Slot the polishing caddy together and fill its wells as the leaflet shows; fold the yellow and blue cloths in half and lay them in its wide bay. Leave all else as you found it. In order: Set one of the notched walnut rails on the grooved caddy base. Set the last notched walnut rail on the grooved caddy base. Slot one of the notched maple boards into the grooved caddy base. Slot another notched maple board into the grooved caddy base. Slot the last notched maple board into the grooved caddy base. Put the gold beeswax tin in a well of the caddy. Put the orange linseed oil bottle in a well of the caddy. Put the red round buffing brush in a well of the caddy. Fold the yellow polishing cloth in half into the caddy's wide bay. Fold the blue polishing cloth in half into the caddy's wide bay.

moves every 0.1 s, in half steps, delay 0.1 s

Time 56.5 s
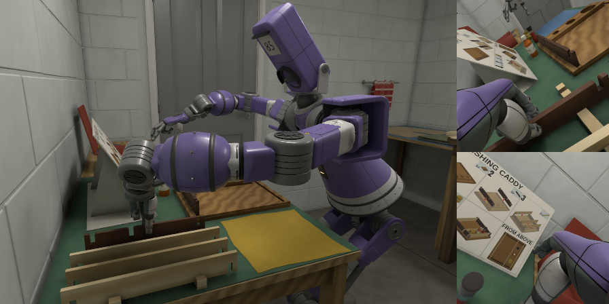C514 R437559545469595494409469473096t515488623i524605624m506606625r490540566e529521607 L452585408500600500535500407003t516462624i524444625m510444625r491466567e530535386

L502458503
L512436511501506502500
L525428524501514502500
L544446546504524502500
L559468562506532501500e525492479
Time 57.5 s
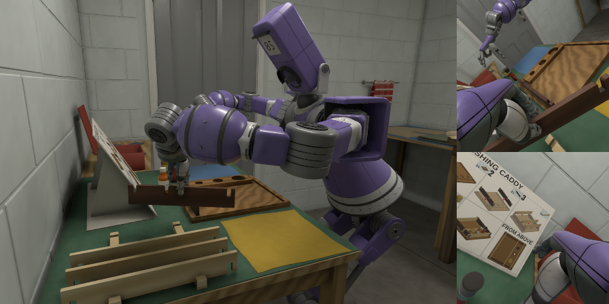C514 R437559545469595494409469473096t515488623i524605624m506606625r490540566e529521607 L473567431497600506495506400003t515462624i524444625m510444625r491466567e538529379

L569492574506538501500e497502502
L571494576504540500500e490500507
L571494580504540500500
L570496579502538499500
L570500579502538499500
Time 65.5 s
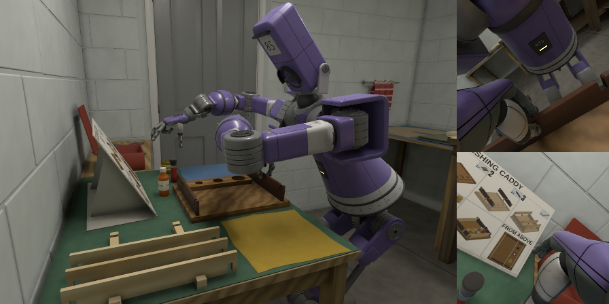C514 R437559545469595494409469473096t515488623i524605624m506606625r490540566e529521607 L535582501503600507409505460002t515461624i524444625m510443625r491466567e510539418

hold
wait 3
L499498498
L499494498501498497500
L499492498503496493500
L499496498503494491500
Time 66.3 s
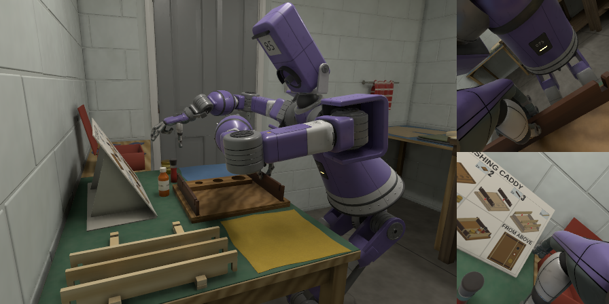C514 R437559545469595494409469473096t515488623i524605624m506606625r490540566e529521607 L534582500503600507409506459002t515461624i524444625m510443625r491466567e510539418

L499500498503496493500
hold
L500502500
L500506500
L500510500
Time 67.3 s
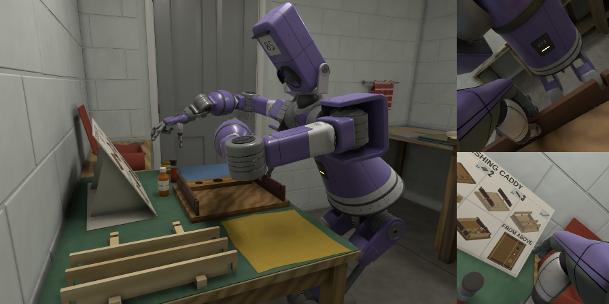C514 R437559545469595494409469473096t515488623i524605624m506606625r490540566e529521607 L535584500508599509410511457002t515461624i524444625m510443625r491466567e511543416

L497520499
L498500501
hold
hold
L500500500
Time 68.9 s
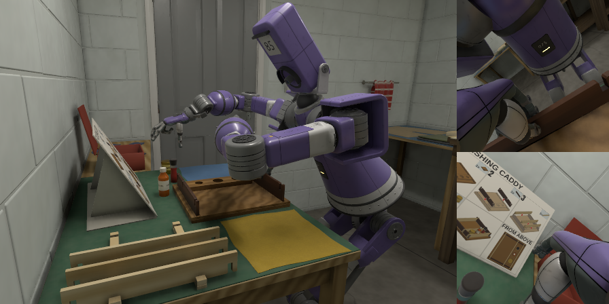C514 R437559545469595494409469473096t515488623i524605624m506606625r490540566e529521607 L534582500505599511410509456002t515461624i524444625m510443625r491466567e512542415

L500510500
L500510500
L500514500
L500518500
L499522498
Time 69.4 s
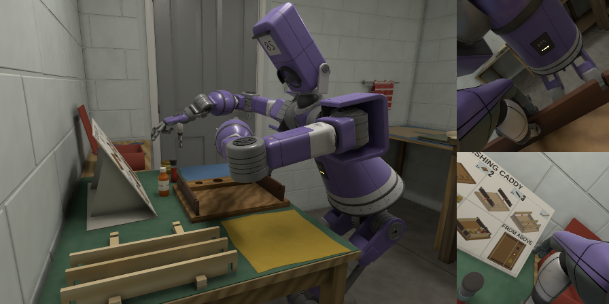C514 R437559545469595494409469473096t515488623i524605624m506606625r490540566e529521607 L535583500506599512410510457002t514460623i524444625m510442625r491466567e512543415

L497500499
hold
hold
hold
L500500500
hold
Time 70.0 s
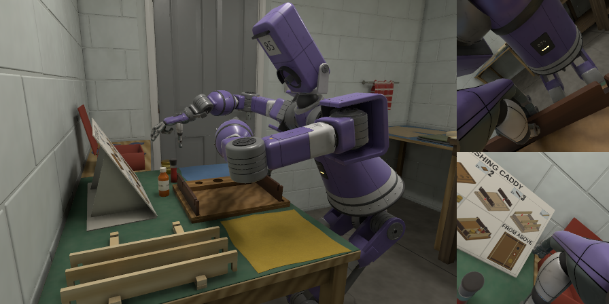C514 R437559545469595494409469473096t515488623i524605624m506606625r490540566e529521607 L534583500506599511410510457002t513460623i524444625m510442625r491466567e512543415

L500498500500498500500
L500494500501496497500
L499492498501492494500
L499496498502490492500
L501498497503492493500
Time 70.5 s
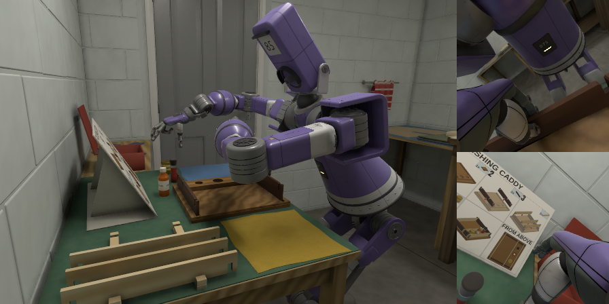C514 R437559545469595494409469473096t515488623i524605624m506606625r490540566e529521607 L534582500507599512412512454002t513460623i524444625m510442625r491466567e512544414

hold
L500502500
L501506502
L501510502
L500510500
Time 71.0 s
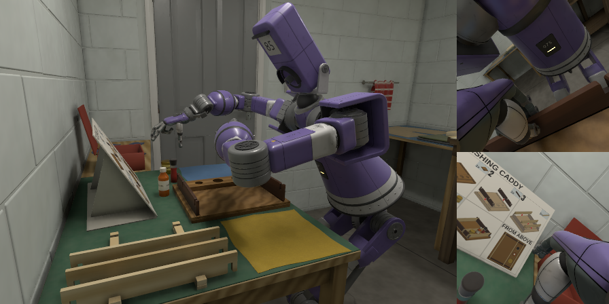C514 R437559545469595494409469473096t515488623i524605624m506606625r490540566e529521607 L534583500510599513414515451002t513460623i524444625m510442625r491466567e513545413

L500510500
L499510498
L499512498
L499516498
L499518498
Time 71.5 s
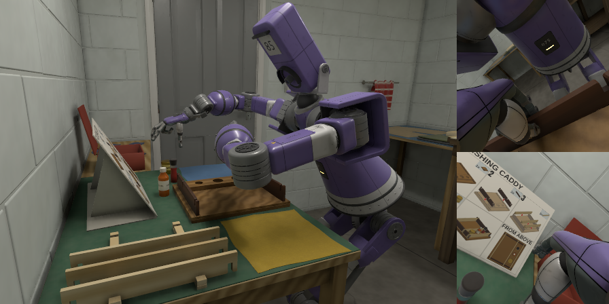C514 R437559545469595494409469473096t515488623i524605624m506606625r490540566e529521607 L535584500510599514414516451002t513460623i524444625m510442625r491466567e514546412

L500500500
hold
hold
hold
hold
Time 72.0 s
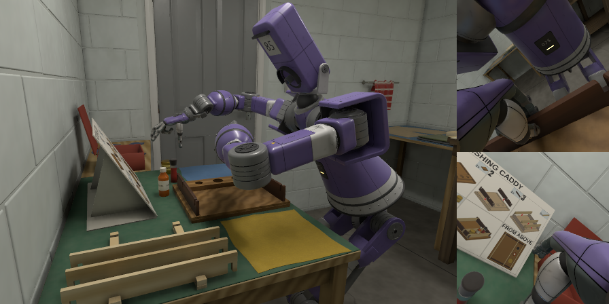C514 R437559545469595494409469473096t515488623i524605624m506606625r490540566e529521607 L535584500510599513414515451002t513460623i524444625m510442626r491466567e514546413

hold
L499500498
L499494498
L500490500
L500488500
L500488500
L497494499503500501500
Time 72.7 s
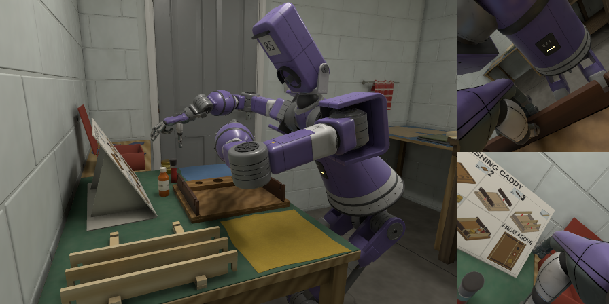C514 R437559545469595494409469473096t515488623i524605624m506606625r490540566e529521607 L534583500510599513414515451002t513460623i524444625m510442626r491466567e513546413

L497500499504500502500
hold
hold
L500504500
L500508500
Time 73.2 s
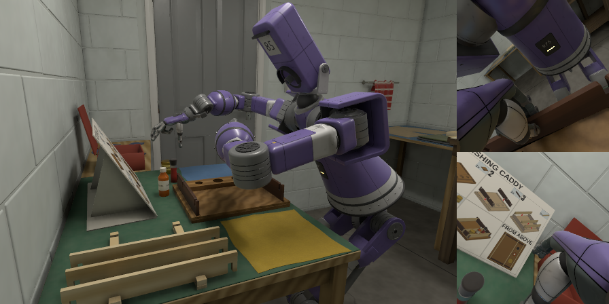C514 R437559545469595494409469473096t515488623i524605624m506606625r490540566e529521607 L534582500509598515414515451002t513460623i524444625m510442626r491466567e514546412

L500510500
L500510500
L500514500
L500518500
L500500500500500500500
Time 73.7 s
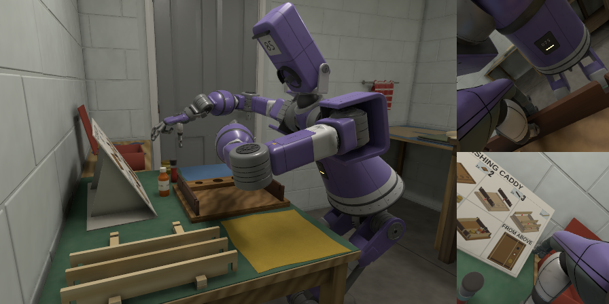C514 R437559545469595494409469473096t515488623i524605624m506606625r490540566e529521607 L534583500509598516414515451002t513460623i524444625m510441626r491466567e514547412

hold
hold
L500502500
hold
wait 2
L500498500499496498500
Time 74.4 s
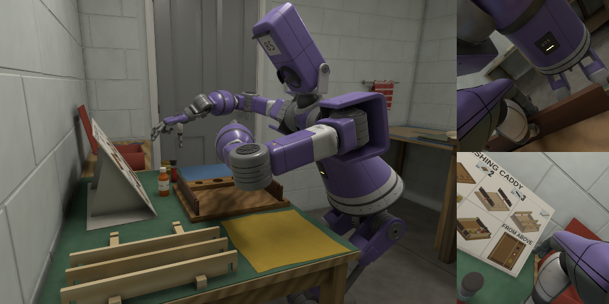C514 R437559545469595494409469473096t515488623i524605624m506606625r490540566e529521607 L534583500509598516414515451002t513460623i524444625m510441626r491466567e514547412

L500494500501494497500
L500494500502492496500
L500498500502490496500
hold
L500500500501498497500
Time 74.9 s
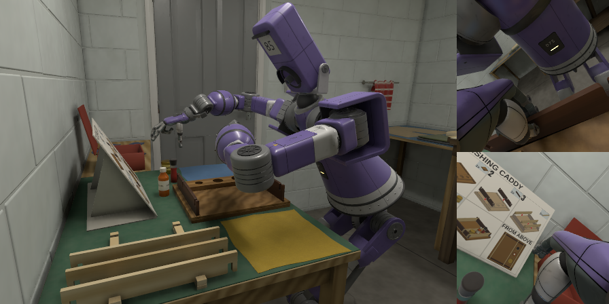C514 R437559545469595494409469473096t515488623i524605624m506606625r490540566e529521607 L534582500510598517417518447002t513460623i524444625m511441626r491466567e515547410

hold
hold
hold
L501500502
L501502502501500502500
L501506502
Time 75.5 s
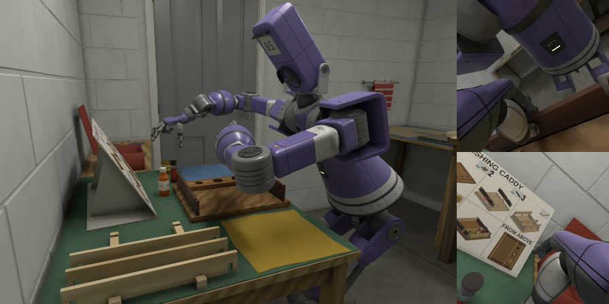C514 R437559545469595494409469473096t515488623i524605624m506606625r490540566e529521607 L534582500511598517418519446002t513460623i524444625m511441626r491466567e515548410

L500508500
L500510500
L500512500
L500512500
L500512500
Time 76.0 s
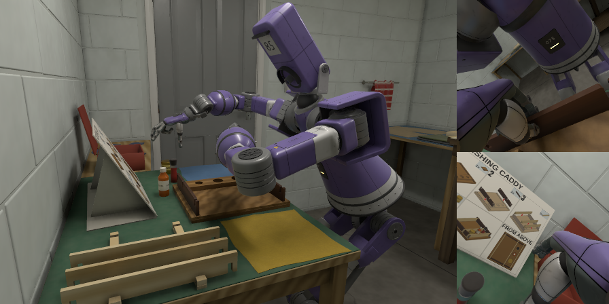C514 R437559545469595494409469473096t515488623i524605624m506606625r490540566e529521607 L534584500511598518418519446002t513460623i524444625m511441626r491466567e516549410

L500514500
L500518500
L500500500500500500500
hold
hold
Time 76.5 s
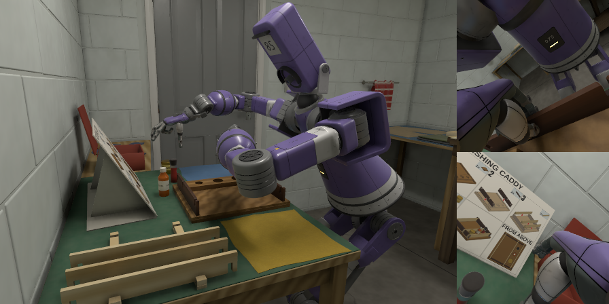C514 R437559545469595494409469473096t515488623i524605624m506606625r490540566e529521607 L534585500511598518418519446002t512460623i524444625m511441626r491466567e516550409

hold
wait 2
R502500499 L500500500498500501500t507471485i496516493m495517491r500501501
R505500490502492499500 L500502500t503485494i498508497m498509496
R511500476502484496500 Lt500501500i499500500m499500500r500500499
R519498459504476495500 Li500499500m500499500r500499499
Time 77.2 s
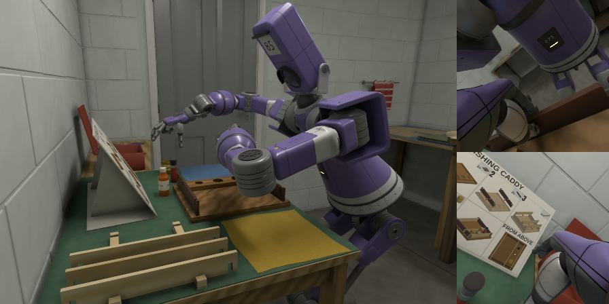C514 R438559544470595494410470470096t515488623i524605624m506606625r490540566e529520606 L534585500510598517418518446003t512460623i525444625m511441626r491467567e516550410

R527498449504468495500 L500498500t500501500i500498500m500498500
R530500443505464492500 L500482500t500501500i500498500
R530500440505462492500 L498462497t500503500i500497500m500497500
R530498440505462492500 L484454472497492499500t502510500i500492499m499493499r500497500
R532498439505462492500 L470456443497482499500t502512501i500491500m498493499r499496500
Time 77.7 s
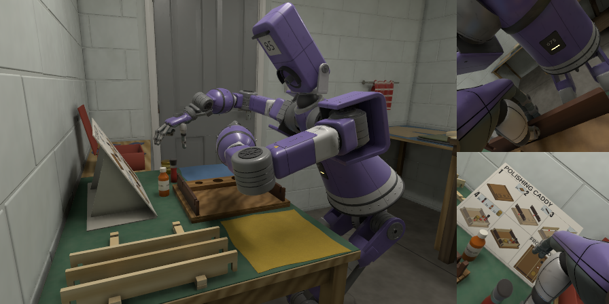C514 R446559529478597490422477442096t515488623i524605624m506606625r490540566e525518604 L534580500510598517418518445010t512464623i524440626m511437626r491466566e516546408

R531498437505462492500 L461472421496474500500t502509501m497495499r499496500e543470420
R531498437505462492500 L455484408494470499500m497499500r499497500e556474414
R530498440506462491500 L452488404494470499500t501501500i499499500r500498500e564480418
R530500440506462491500 L450490404493470500500t501501500r500498500e566482426
R529500438505462492500 L451490406493470500500m499500500e566482436
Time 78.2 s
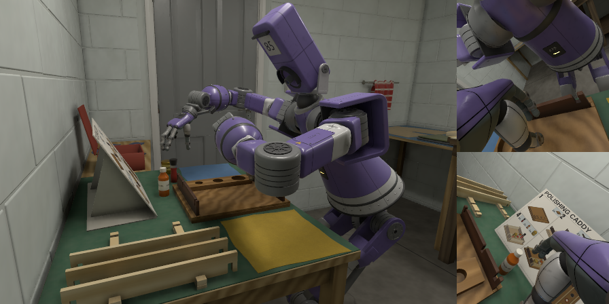C514 R455558513489599490445485417096t515488623i524605624m506606625r490540566e516514597 L523574477507599515435516426027t514474624i524432626m507432625r490461566e531540386

R531500437505462492500 L450490404493470500500e564482444
R531500437505462492500 L450490404494470502500
R531500437505462492500 L447490403493468500500
R531498437505462492500 L445490407493468500500
R529498438505462492500 L441492412493470500500
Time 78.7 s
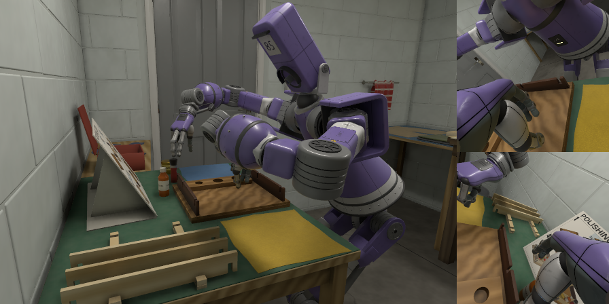C514 R463558498498600492474492404096t515488623i524605624m506606625r490540566e507513588 L510571453503599511456512411028t515475624i523432625m506432625r490460566e544537376

R531500437506462491500 L436492413493470500500
R531500437506462491500 L435494414494468502500e515482490
R532500439505462492500e465496435 L432494418496468500500
R534500438505462492500 L428492418496466500500
R529498438505464492500 L425494420493466500500
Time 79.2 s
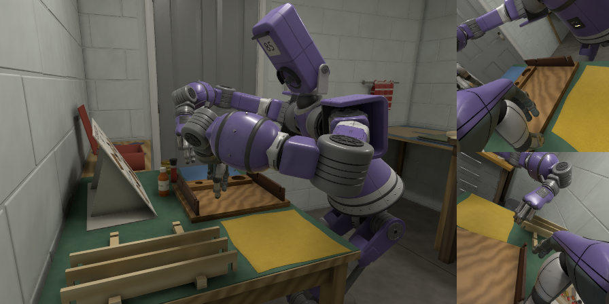C514 R472558480508600499512498401096t515488623i524605624m506606625r490540566e495513568 L491569428501600507487507401028t515475624i523432625m506432625r490460566e550533373

R526502445505468492500 L422498424493468500500
R521500458504474495500 L421496430496468500500
R516500470502482496500 L418496429496468500500
R507500486 L419496431493468500500
R502500496500498500500 L420498432493468500500
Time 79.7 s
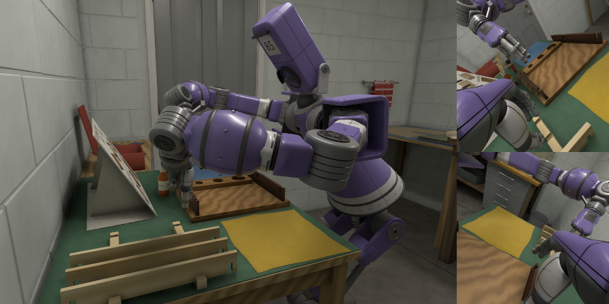C514 R478558469513599505535500406096t515488623i524605624m506606625r490540566e491514555 L473568409500600503514503401028t515475624i523432625m506432625r490460566e544532376

L431516445494472502500
R500500500 L445534455496478500500
L469542475497488502500e483504514
L488540493
L498524501498500501500
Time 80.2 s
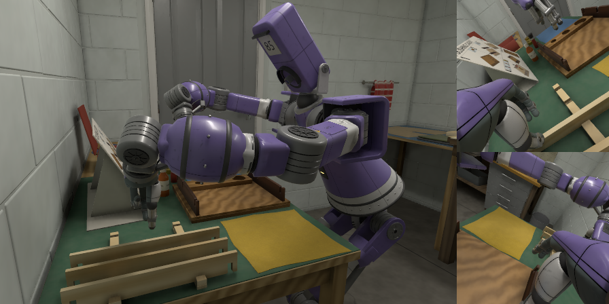C514 R478558468513599505536500407096t515488623i524605624m506606625r490540566e490514554 L457574395500600500536500407028t515475624i523432625m506432625r490460566e534532383

hold
L498502501
hold
L500502500t500497500i500503500m500503500
L500510500t500495500i500505500m500505500
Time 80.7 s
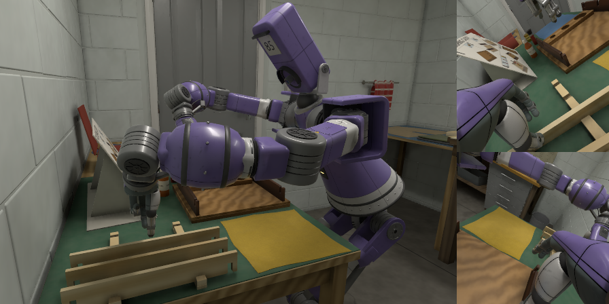C514 R478558468513599505536500407096t515488623i524605624m506606625r490540566e490514554 L457577395500600499535499406027t515474624i523432625m506432625r490460566e534533383

L500522500i500505500m500505500
L500534500t500496500i500505500m500505500
L500536500501500502500t500496500i500505500m500505500
L500534500i500506500m500505500
L500524500t500496500i500506500m500505500
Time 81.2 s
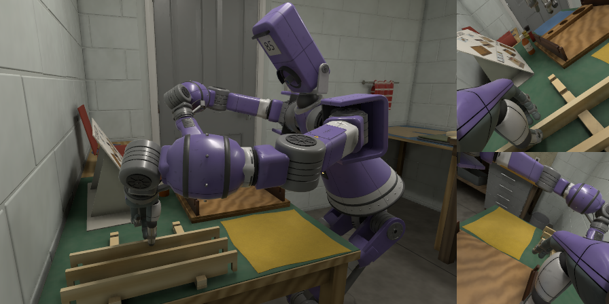C514 R478558468513599505536500407096t515488623i524605624m506606625r490540566e490514555 L457584395499600500536500407012t515468624i523441626m506440625r490460566e534537383

L500514500t500496500i500506500m500505500
Lt500496500i500506500m500505500
Lt500501500i500501500m500505500
Lt501492498i499505498m500503498
Lt502478492i498510495m499508495r500500497
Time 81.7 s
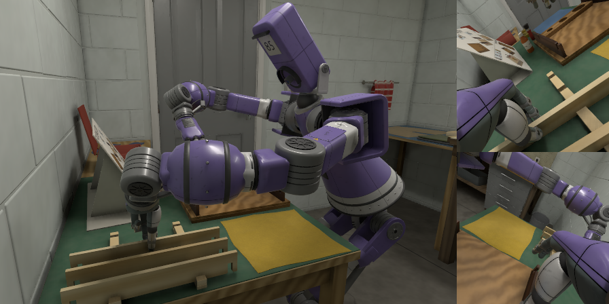C514 R478558469513599505535500407096t515488623i524605624m506606625r490540566e490514555 L457586395499600500536500407006t515467625i524446626m506446626r490460566e534538383

Lt504467485i496516493m499513492
Lt504465483i496517492m499515491r500500497
Li496518492r500500497
Lm499516491r500500497
Lr500500497
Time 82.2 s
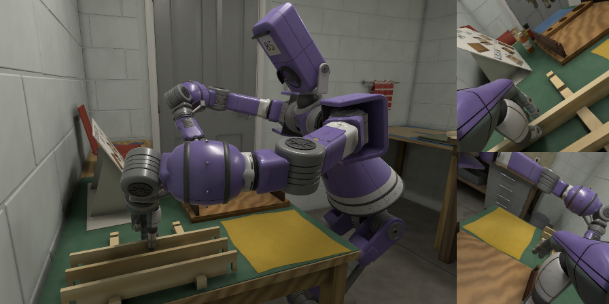C514 R478558468513599505536500407096t515488623i524605624m506606625r490540566e490514555 L457586395499600500536500407003t515464624i524446626m504446625r490460561e534538383

Lr500500497
hold
Li496519491r500503503
Lr500503503
Lr500503503
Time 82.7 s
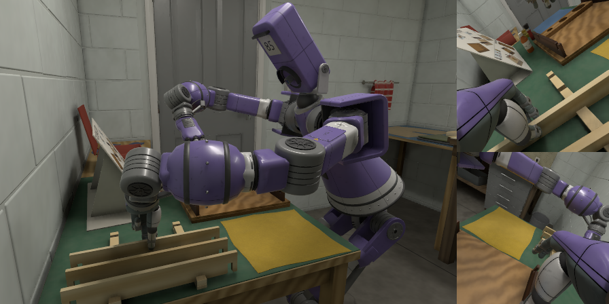C514 R478558468513599505536500407096t515488623i524605624m506606625r490540566e490514554 L457586395499600500535500407003t515464624i524446626m505446625r490462561e534538383

Lr500503503
hold
Lr500503503
hold
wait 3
Rt500505501i500491501m500494500 L500480500
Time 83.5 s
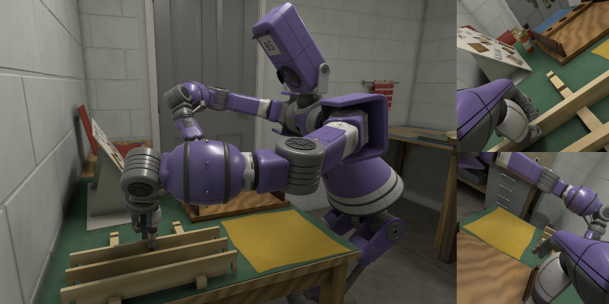C514 R478558468513599505536500407096t515488623i524605624m506606625r490540566e490514554 L457586395499600500536500407003t515464624i525446626m505446625r490467566e534538383

Rt500511501i500486501m500489500 L502458503
Rt500511501i500486500m500488500 L515440516
Rt500512500i500489500m500488500 L532438532
Rt500512500i500488500m500488500 L553452549e555480460
Rt500512500i500487500m500488500 L570470567
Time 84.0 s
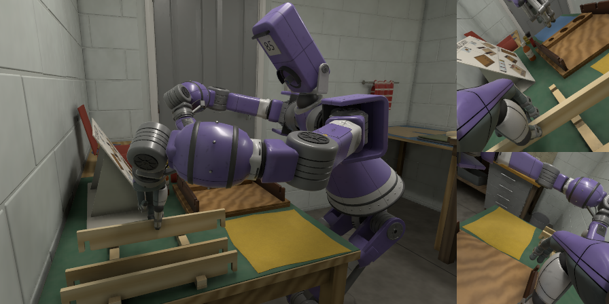C514 R478558468513599505536500407072t515502624i524587625m506591625r490540566e490514554 L461574400499600499536500407003t515464624i525446626m505446625r490467566e538534380

Rt500513500i500488500m500488500 L579482575502502499500
Rt500511500i500490500m500488500 L578482576
Rt500510500i500495500m500489500 L575482575
Rt500508500i500496500m500495500 L575482580
Rt500503500m501496500 L574482581
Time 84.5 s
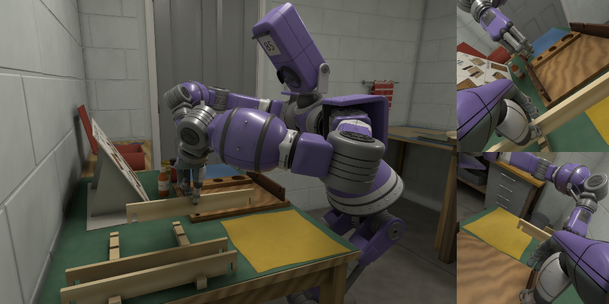C514 R478558468513599505536500407036t515521624i524571625m506572625r490540566e490514554 L484568422499600499535500406003t515464624i525446626m505446625r490467566e556532370

Rt500499500i500499500m501500500 L570484583e523488492
Rt500503499i500497499m500496499 L567484585e513488494
Rt500502500i499500500m500499500e500498500 L564484587504500500500e505490497
Rt500503500i500499500m500498500 L563486586e496496500
R501496497t500500501i500502500m500501500 L561484587504498500500e484488508
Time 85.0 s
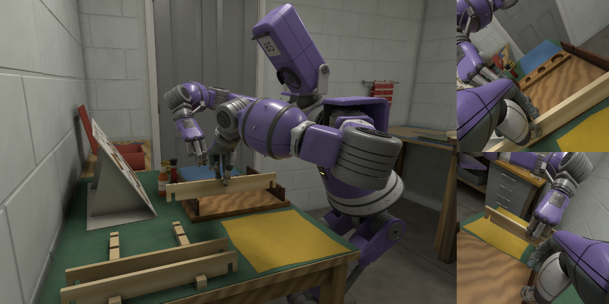C514 R478558469513599505535500407031t515523624i523569625m506570625r490540566e490515554 L500564442499600501535501406003t515464624i525446626m505446625r490467566e559530369

R504502488i500501500m500501500 L555500581e478494507
R509502473 L546512568503500501500
R517502453 L529528541503500501500
R522500438 L511534517
R524502434e494496447 L501524502
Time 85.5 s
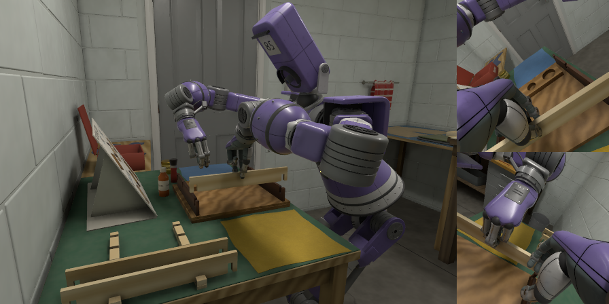C514 R482558460513599505536500407032t515523625i523570625m506570625r490540566e489514547 L511568459499600502536503407003t515464624i525446626m505446625r490467566e554530370

R524504437e497492447
R519502452e499494462
R512500471e499496472
R506500484
R501500494499500498500
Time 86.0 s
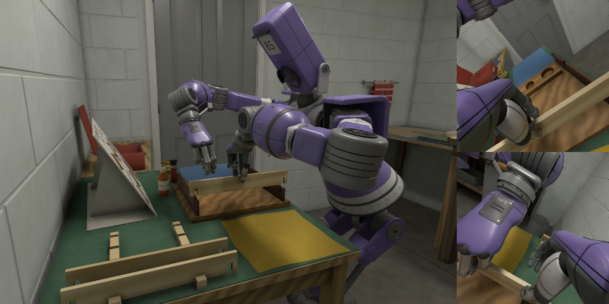C514 R486559449513599505536500407032t515523625i523570625m506570625r490540566e489512538 L511569459499600503536503407003t515464624i525446626m505446625r490467566e555530370

R500500500
hold
R501502502t500505499i500498500m500498500
R500512500t500507499i500496500m500495500
R500524500501500502500i500496500 L502500499503498501500
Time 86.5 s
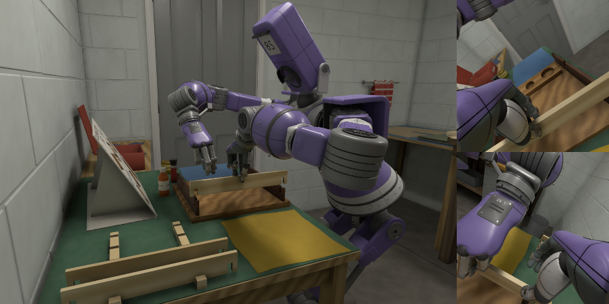C514 R486560449514599505536500407026t515527624i523569625m506568625r490540566e489513538 L511569459499600503536503407003t515464624i525446626m505446625r490467566e555530370

R500536500t500504500i500496500m500495500
R501540502t500503500i500496500m500495500
R501536502i500496500m500495500
R500526500t500503500i500496500m500495500e498508501
R500514500t500503500i500496500m500495500e500502500
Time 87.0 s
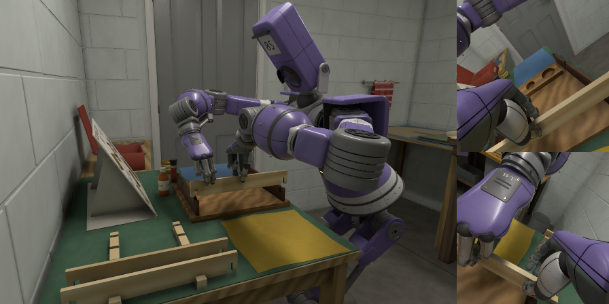C514 R486568449513599505536500407015t515531624i523563625m506561625r490540566e488517538 L511569459498600504537504407003t515464624i525446626m505446625r490467566e556531370

R500504500t500503500i500495500m500495500
Rt500504500i500495500m500495500
Ri500495500m500495500
Rt499499500i500495500m500500499
Ri500495500
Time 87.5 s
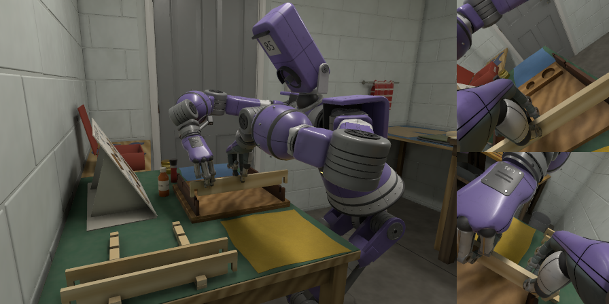C514 R486569449513599505536500407006t515534625i524556626m507556626r490540566e488517538 L511569459498600504537504407003t515464624i525446626m505446625r490467566e556531370

Rt500508498i499497499m499495498
Rt502523492i498492496m499489496r500500498
Rt504534485i497487493m499484493r500500497
Rt505535483i497484492m499483491r500500497
Rr500500497
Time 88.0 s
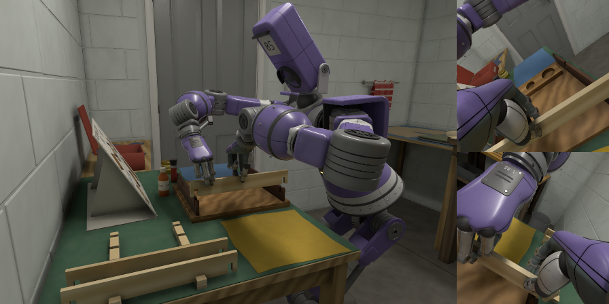C514 R486569449513599505536500407003t515536624i524555625m506554625r490540564e488517538 L511569459498600504537504407003t515464624i525446626m505446625r490467566e555531370

Rr500500497
hold
R501502497498498501500r500501497 L500502500498498501500
R501504497496496500500 L497504499497496499500
R501508497 L500510500497496499500
